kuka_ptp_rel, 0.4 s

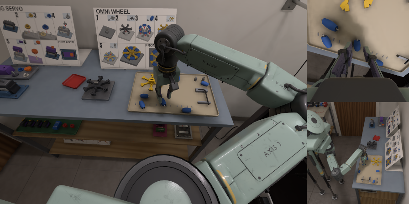R joints 56 99 -75 124 -74 97 -139, 604 50 57, 0 0 -100, 49 -87 0, 32. Torso joints 606. Base. Camera 230 16 489, 60 13 -79, 21 -98 0

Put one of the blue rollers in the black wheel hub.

PTP_REL {A1 4.16, A2 -2.79, A3 0.00, A4 6.48, A5 -6.30, A6 -4.99, A7 1.21}
